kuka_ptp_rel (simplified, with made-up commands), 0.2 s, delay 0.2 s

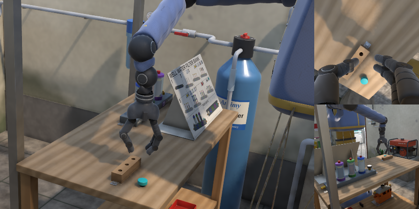R joints 82 11 -111 106 -71 -14 -30, 583 88 86, 1 0 -100, -83 -56 -1, 41, tips 0 -33 176, 15 31 178, -15 31 178. Torso joints 879. Base. Camera -21 1427 798, 36 -87 -35, -91 -41 8

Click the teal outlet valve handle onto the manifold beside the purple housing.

PTP_REL {A1 -0.73, A2 -3.99, A3 -0.06, A4 -1.17, A5 -0.46, A6 -0.26, A7 -0.94}
GRIP(40.8)
SET_torso({t1 -0.8})
